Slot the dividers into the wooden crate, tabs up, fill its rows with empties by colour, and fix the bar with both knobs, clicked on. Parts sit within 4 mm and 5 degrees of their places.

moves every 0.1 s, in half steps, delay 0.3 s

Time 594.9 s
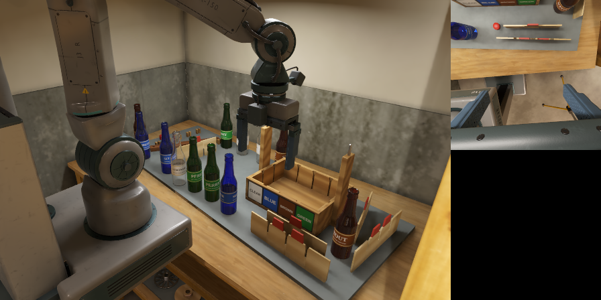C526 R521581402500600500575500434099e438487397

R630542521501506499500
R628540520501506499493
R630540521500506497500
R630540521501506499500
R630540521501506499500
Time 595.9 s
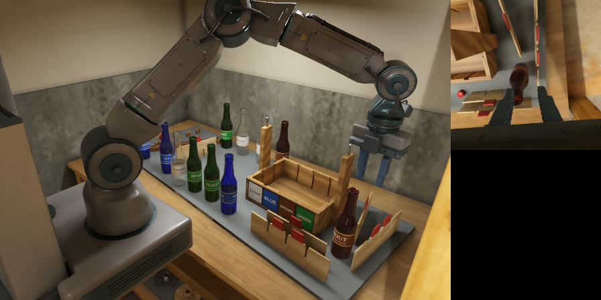C526 R584602412500600500568500426034e500515431

R521518503
hold
hold
hold
hold
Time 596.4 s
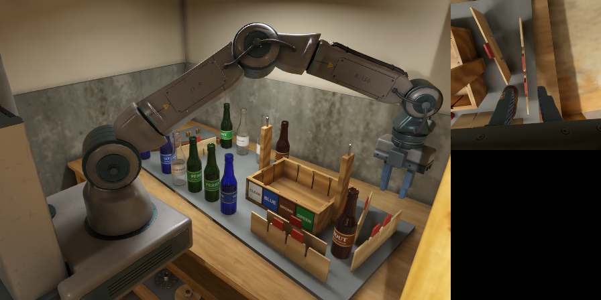C526 R599611414500600500566500425034e514531429

hold
R487514494500502500500
R478532488
R481564491501502501500
R493590496e519534509
R501610499
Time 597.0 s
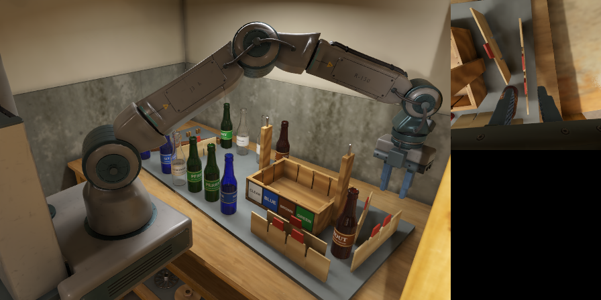C526 R597612414501600500566499425034e513530430

R501612501
R500592500
R499570499
R500540500
R500520500499500499466
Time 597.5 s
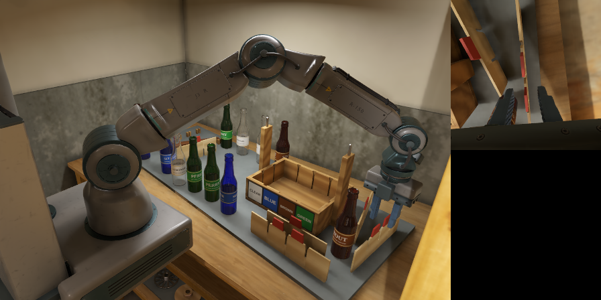C526 R596634413500600500565500424034e518538431

R500506500
hold
hold
hold
hold
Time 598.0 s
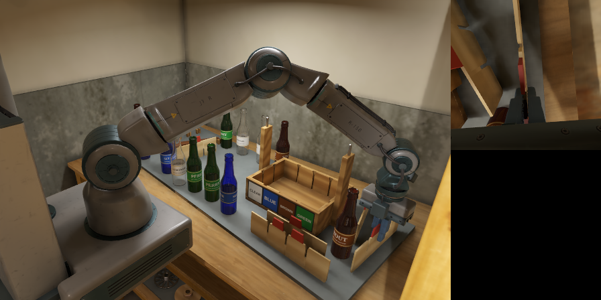C526 R595644413500600500565500424003e520543431

R499474499
R500444500
R500408500
R499386501e472450501
R499370501e469446499
R499366501e469450496
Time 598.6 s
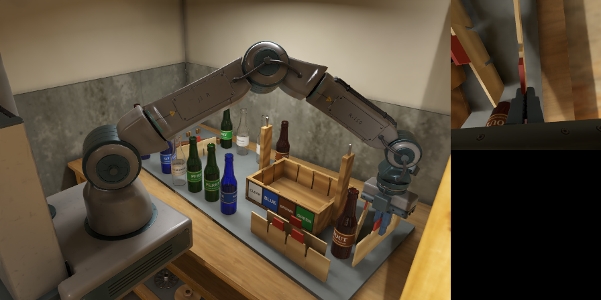C526 R595634413501600500565499424003e518538431

R497368503500502500500e471454493
R493374510500508500500
R478386536501526501500
R465398562500544503500
R453406581499558501500
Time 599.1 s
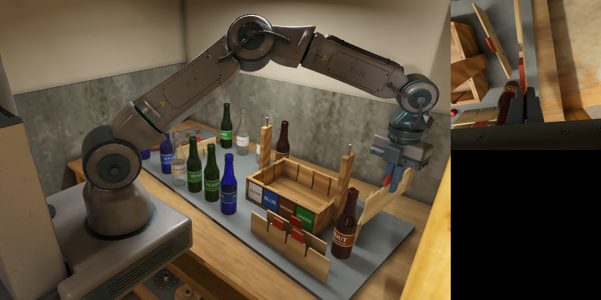C526 R595604413501600500564499424003e511527430

R450412587499562501500
R447430590501566501500
R446452594501570501500e444478552
R444476603501574501500e442486561
R440498607499578501500
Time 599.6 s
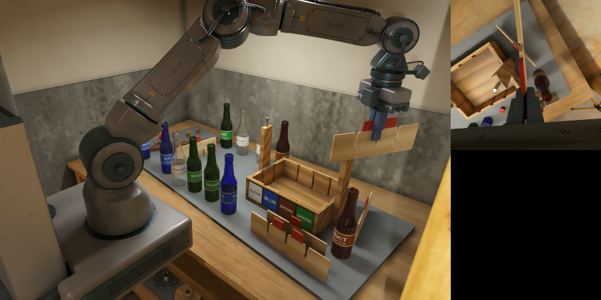C526 R584578433500600500521500402003e496515439

R440526605500576500500
R442552599500572500500
R449570591501568501500
R457582580501560501500
R471600555501540501500e481534553
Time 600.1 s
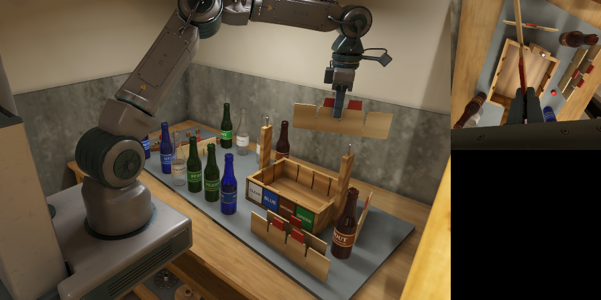C526 R570578456501600500462500407003e484512451

R484616529500520500500
R495622512500510500500
R497614506500506500500
R497588503500504500500
R497560503
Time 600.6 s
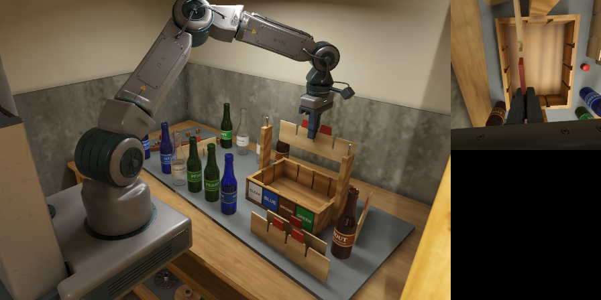C526 R562603471500600500431500427003e477519465

R499530501
R499510501501500499500
hold
hold
hold
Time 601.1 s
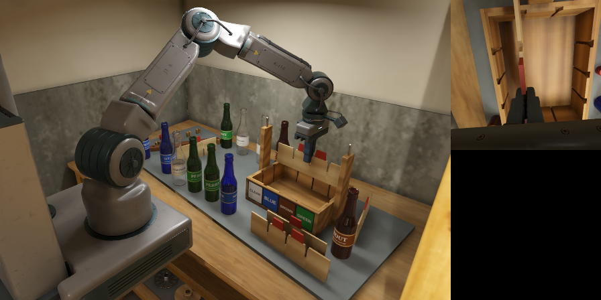C526 R562620472500600500429500429003e481526469

hold
R490506502497502500500
R482516505
R483526506
R494532503
R500546500e509524514
R501558499e515532516
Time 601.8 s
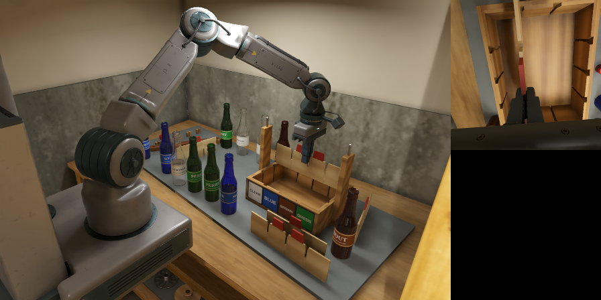C526 R560621472500600499429500430003e479526470

R500564500
R500560500
R500548500
R500532500
R500516500
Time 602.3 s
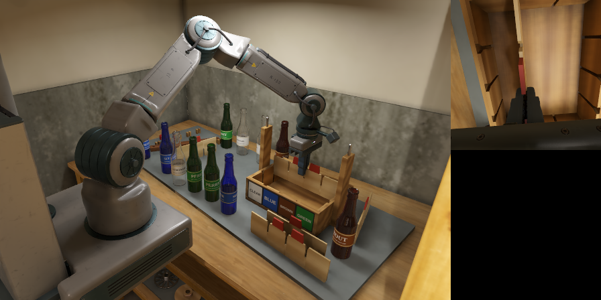C526 R559634473500600499429500430003e482532474

hold
hold
R500500500500500500521
hold
hold
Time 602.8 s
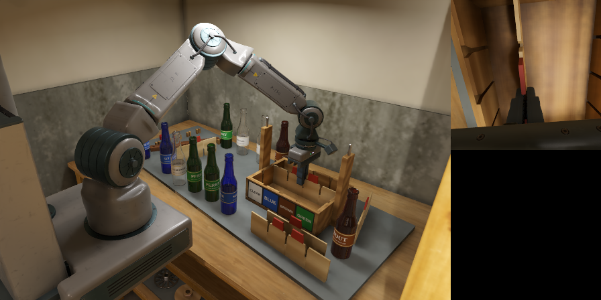C526 R559641473500600499429500430003e484536475

hold
hold
hold
hold
hold
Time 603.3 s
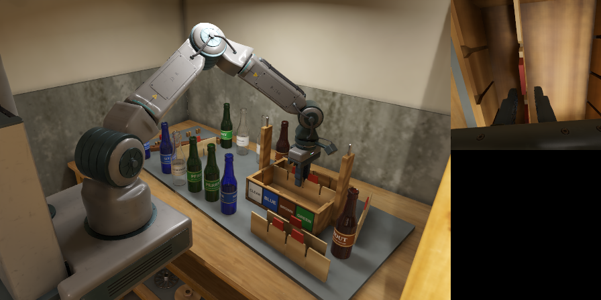C526 R559641473500600499429500430024e484536475

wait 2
R500476500
R500450497
R495424487
R489414474
R479426443500502500500e472444472
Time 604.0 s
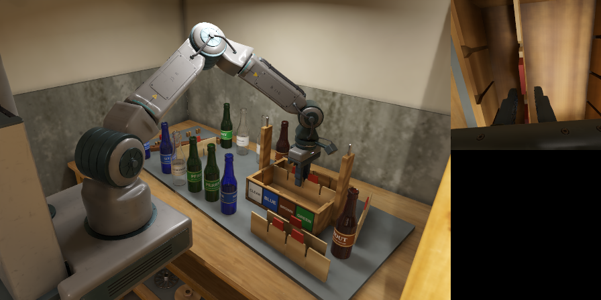C526 R559640473500600499429500430024e484535474

R471446414e476444464
R464464391500504500500e481446458
R461472383500504500497e487446452
R458476380e489450450
R458476380499502501500e492454447
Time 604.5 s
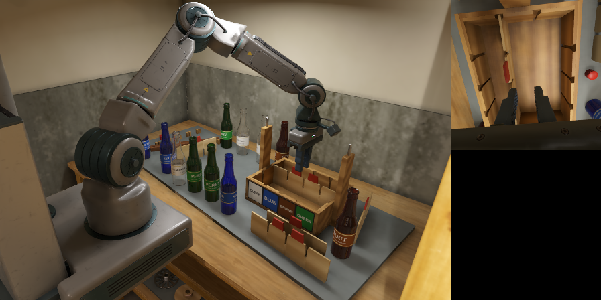C526 R554621460501600500428500430024e476519465

R461476380e493458445
R459476381501504501500e493460445
R461478388
R464480400
R475484423497502500500
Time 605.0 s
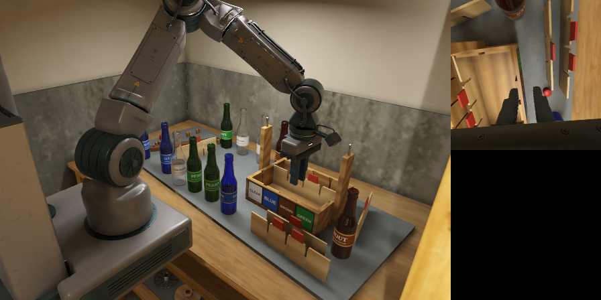C526 R545615432500600500427500432021e474509454

R484490450
R492494473
hold
hold
hold
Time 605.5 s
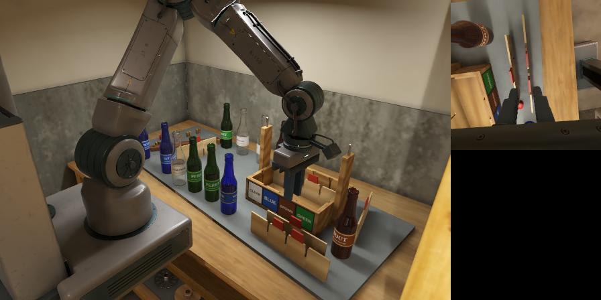C526 R537610409501600500425500434021e473501443

hold
hold
R500524503
R500550503501498501500
R501580501
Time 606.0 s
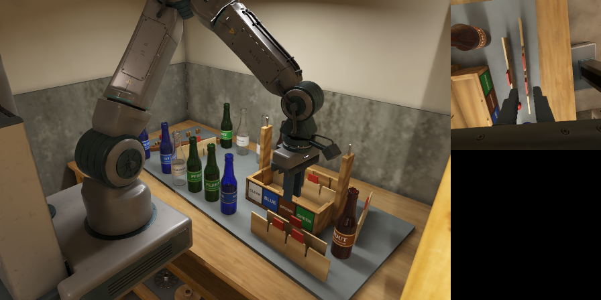C526 R537610408500600500425500434021e473501443

R503596500
R500604500
R500600500e564548507
R500582500e553542505
R500560500e538532500
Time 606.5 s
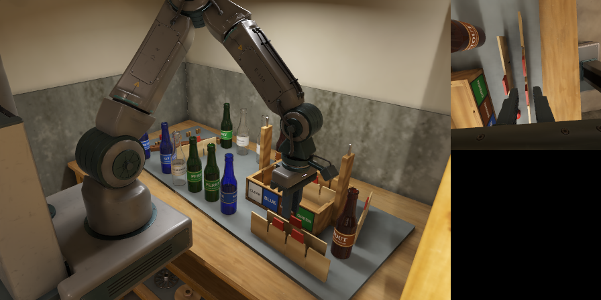C526 R537625409499600500426500433021e482507444

R500534500
R500516500
R501506501
hold
hold
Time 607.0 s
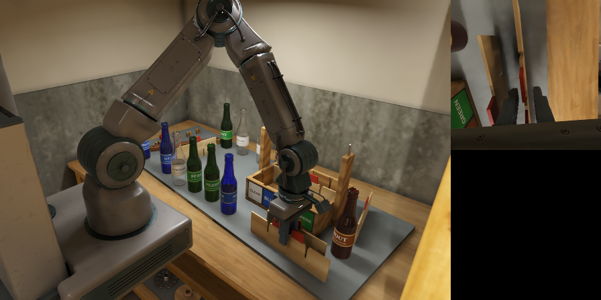C526 R537643409499600500426500433021e494517445

R500498500500500500479
hold
hold
hold
hold
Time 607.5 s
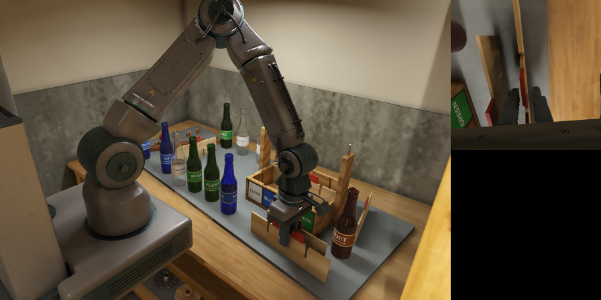C526 R537644409500600500426500433004e495517445

hold
R500474500
R500442500
R499406501
R500386508e424448503
R505374527e414450508
R510372545e413458510
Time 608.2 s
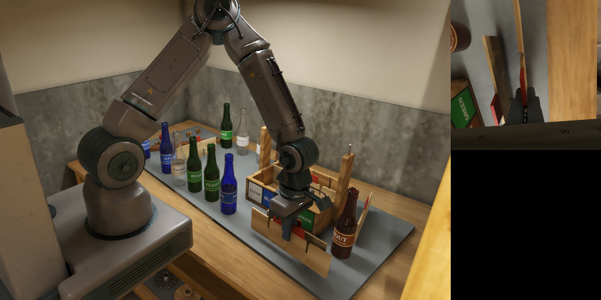C526 R537639409500600500426500433003e491514445

R512370557499498501500e418462504
R514374562e428470499
R519394571500498500500e446482505
R522424585500498500500
R526468602
